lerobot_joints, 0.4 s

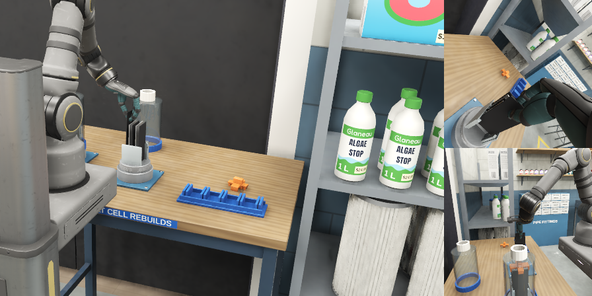R joints 7 16 25 117 -50 73 132, 416 -26 194, -1 -11 -99, 4 -99 11, 0, tips 14 35 104, 18 43 105, 5 44 105. Torso joints 583. Base. Camera -861 -577 657, 91 19 -37, 24 -97 8
{"j1.pos": 7.1, "j2.pos": 15.9, "j3.pos": 25.3, "j4.pos": 116.7, "j5.pos": -50.5, "j6.pos": 73.4, "j7.pos": 132.0, "grip.pos": 0, "thumb_x.pos": 13.5, "thumb_y.pos": 35.2, "thumb_z.pos": 104.2, "index_x.pos": 18.2, "index_y.pos": 43.4, "index_z.pos": 105.4, "middle_x.pos": 4.5, "middle_y.pos": 43.8, "middle_z.pos": 104.5, "t1.pos": 582.7, "forward.pos": 0.0, "left.pos": 0.0, "turn_left.pos": 0.0}

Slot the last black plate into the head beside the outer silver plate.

{"j1.pos": 7.0, "j2.pos": 16.3, "j3.pos": 25.2, "j4.pos": 116.8, "j5.pos": -50.6, "j6.pos": 73.2, "j7.pos": 132.3, "grip.pos": 0, "thumb_x.pos": 14.1, "thumb_y.pos": 38.6, "thumb_z.pos": 102.8, "index_x.pos": 17.4, "index_y.pos": 41.4, "index_z.pos": 104.4, "middle_x.pos": 4.6, "middle_y.pos": 42.8, "middle_z.pos": 104.1, "t1.pos": 582.4, "forward.pos": -0.1, "left.pos": 0.0, "turn_left.pos": 0.0}
